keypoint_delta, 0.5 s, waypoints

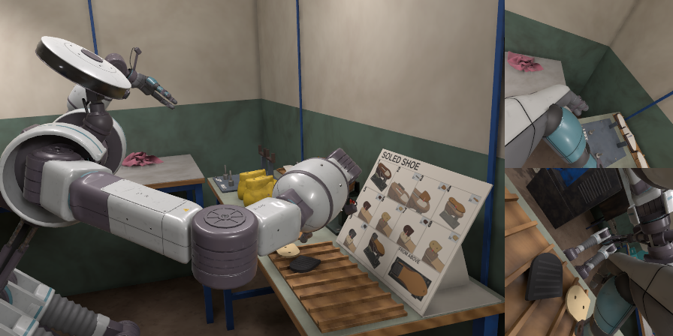R 67 478 1147, -11 87 49, -97 1 -23, 48, tips 21 11 153, 21 105 155, 9 54 93. L -351 136 1897, 80 58 -15, 5 -31 -95, 119, tips 21 14 152, 30 -130 154, 6 -130 154. Base. Camera 531, -1 23 97, 100 6 0

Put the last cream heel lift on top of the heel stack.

R500524501496502498505501500t500500500i500500500m500500500 L500500500 B500500500
